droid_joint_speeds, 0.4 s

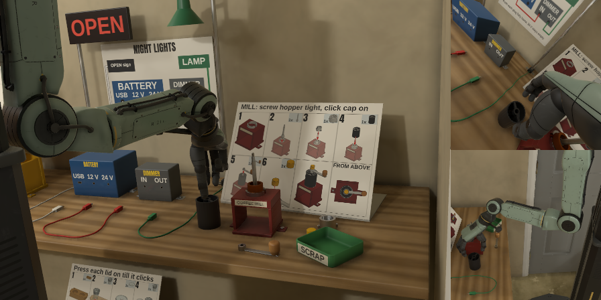R joints 6 -12 105 24 -64 -42, 471 47 109, 0 0 -100, 86 50 0, 69, tips 20 12 149, 31 100 150, 8 100 150, -14 48 79. Torso joints 830. Camera -367 -731 494, 74 63 -25, 63 -77 -8

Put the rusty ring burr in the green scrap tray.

[0.32, 0.15, 0.40, -0.06, -0.52, 0.21, 0.40, 0.000, 0.000, 0.000, 0.000, 0.000, 0.000, 0.000, 0.000, 0.000, 0.000, 0.000, 0.000, 0.000]
